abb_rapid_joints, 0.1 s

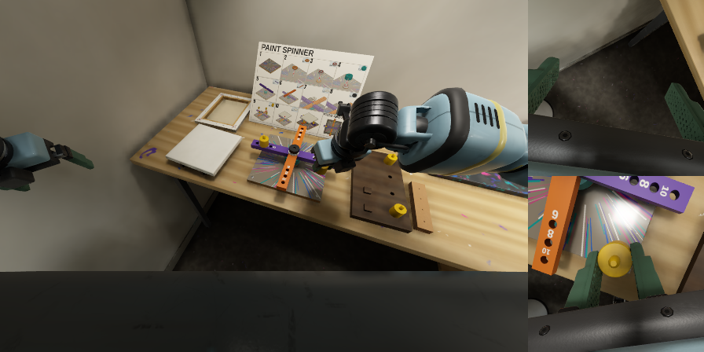R joints 104 45 -83 121 -112 84 63, 481 -162 128, 33 8 -94, 21 -98 0, 30. L joints 85 92 -55 130 72 -87 -111, 404 461 192, 38 22 -90, 51 -86 0, 110. Torso joints 449. Base. Head 0 53. Camera 163 0 505, 60 0 -80, 0 -100 0
T_ROB_R: MoveAbsJ [103.9,45.1,-83.5,120.7,-111.7,84.3,63.3], vmax, fine, tool0;
T_ROB_R: g_MoveTo 30.1;
T_ROB_L: MoveAbsJ [85.3,91.6,-55.4,130.4,71.9,-86.6,-110.7], vmax, fine, tool0;
T_ROB_L: g_MoveTo 110.0;
Set_torso [449.4];
Set_base [0.0,0.0,0.0];
Set_head [0.0,52.9];

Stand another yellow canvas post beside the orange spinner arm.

T_ROB_R: MoveAbsJ [103.5,37.4,-83.5,119.5,-112.4,84.8,62.8], vmax, fine, tool0;
T_ROB_R: g_MoveTo 1.3;
T_ROB_L: MoveAbsJ [85.2,91.6,-55.5,130.5,71.9,-86.6,-110.7], vmax, fine, tool0;
